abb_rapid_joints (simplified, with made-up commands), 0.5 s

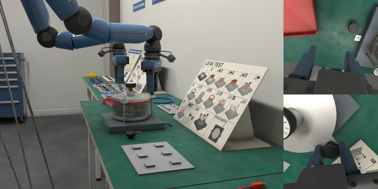R joints -15 31 58 0 -89 -124, 595 -79 147, 0 0 -100, 65 76 0, 35. L joints -9 13 88 0 -100 6, 511 149 157, 1 0 -100, -4 -100 0, 60. Torso joints 842. Base. Camera 174 -1214 342, 31 93 -18, 95 -31 1
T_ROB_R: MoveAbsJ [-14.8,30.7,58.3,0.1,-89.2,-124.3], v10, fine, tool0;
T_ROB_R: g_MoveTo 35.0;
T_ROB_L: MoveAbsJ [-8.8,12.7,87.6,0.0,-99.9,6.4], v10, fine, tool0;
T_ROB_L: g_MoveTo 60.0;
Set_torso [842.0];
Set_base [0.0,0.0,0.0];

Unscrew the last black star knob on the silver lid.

T_ROB_R: MoveAbsJ [-14.9,30.8,58.2,0.0,-89.1,-159.9], v10, fine, tool0;
T_ROB_R: g_MoveTo 50.0;
Set_base [0.1,0.1,0.0];
